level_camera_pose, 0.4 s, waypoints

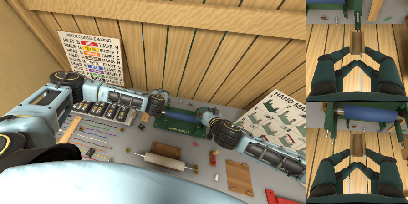R 265 526 284, 8 64 76, -99 -1 11, 27, tips 18 -20 131, 19 23 131, -19 5 130, -19 -6 130. L 47 521 395, 18 65 74, -97 0 24, 27, tips 18 21 131, 19 -22 130, -19 -5 130, -19 6 130. Base. Camera 1617, 0 84 55, 100 0 0
R566631321508564576401499511027t500500500i500500500m500500500r500500500 L512630349518565574403500524027t500500500i500500500m500500500r500500500 B500500500

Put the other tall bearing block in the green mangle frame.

R589631328517564575403500522012t500510497i500483495m500487493r500513493 L512640349519564574403500524012t500490497i500516494m500514493r500486493
